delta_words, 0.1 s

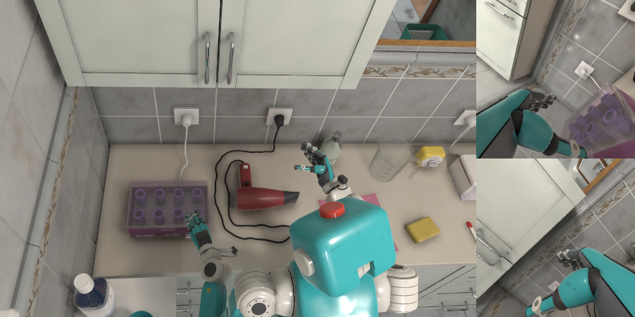R 212 763 525, -92 -13 37, 36 9 93, 63, tips 10 -8 81, 14 69 82, 3 70 83, -8 70 80, -19 69 68. L -27 1043 463, -28 73 62, 30 68 -67, 63, tips 10 7 81, 14 -68 82, 2 -70 83, -8 -70 80, -19 -69 67. Camera 1232, 7 83 55, 100 -8 0

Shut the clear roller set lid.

done
